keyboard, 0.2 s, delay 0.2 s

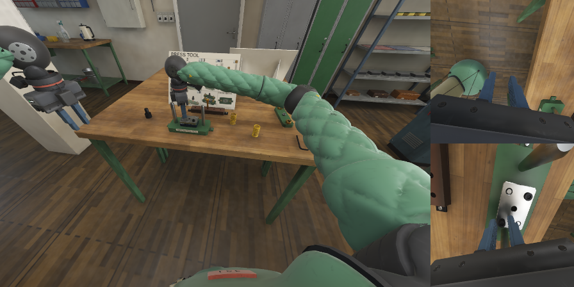R -152 382 616, 0 100 0, 28 0 -96, 22. L -449 281 392, 0 100 0, 30 0 95, 26. Camera 1312, 0 69 73, 100 0 0

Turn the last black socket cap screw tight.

R> a1 r1 q23
